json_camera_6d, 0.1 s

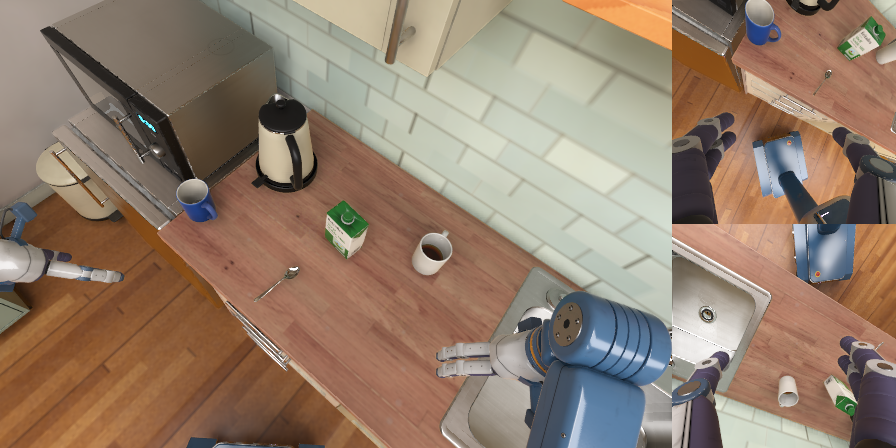R 228 219 547, -10 48 87, -99 -17 -2, 122, tips 0 -70 146, 12 69 147, -12 69 147. L -422 77 620, 30 22 93, 93 14 -33, 108, tips 0 63 146, 12 -62 147, -12 -62 147. Camera 1830, 6 -48 -87
{"right": {"position": [0.228, 0.219, 0.547], "rotation": [-0.137, 0.860, -0.492, -0.986, -0.166, -0.016], "gripper": 0.122, "thumb": [0.000, -0.070, 0.146], "index": [0.012, 0.069, 0.147], "middle": [-0.012, 0.069, 0.147]}, "left": {"position": [-0.422, 0.077, 0.620], "rotation": [0.199, -0.966, 0.166, 0.935, 0.136, -0.329], "gripper": 0.108, "thumb": [0.000, 0.063, 0.146], "index": [0.012, -0.062, 0.147], "middle": [-0.012, -0.062, 0.147]}}

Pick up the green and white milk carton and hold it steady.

{"right": {"position": [0.214, 0.204, 0.574], "rotation": [-0.279, 0.828, -0.487, -0.948, -0.319, 0.002], "gripper": 0.117, "thumb": [0.000, -0.069, 0.146], "index": [0.012, 0.068, 0.147], "middle": [-0.012, 0.068, 0.147]}, "left": {"position": [-0.419, 0.076, 0.624], "rotation": [0.352, -0.929, 0.114, 0.883, 0.288, -0.371], "gripper": 0.093, "thumb": [0.000, 0.057, 0.146], "index": [0.012, -0.051, 0.147], "middle": [-0.012, -0.051, 0.147]}}
